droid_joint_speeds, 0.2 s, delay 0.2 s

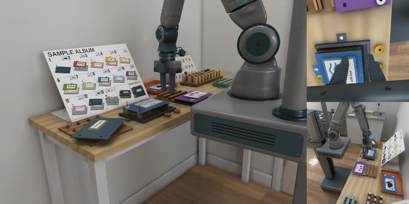R joints -16 23 -21 135 21 24 72, 408 -13 87, 0 1 -100, -100 9 0, 34. Torso joints 510. Base. Camera -169 797 338, 60 -74 -29, -78 -62 -4

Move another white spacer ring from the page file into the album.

[0.63, 0.03, 0.14, 0.18, 0.12, -0.23, -0.64, 0.69, 0.000, 0.000, 0.000, 0.00]
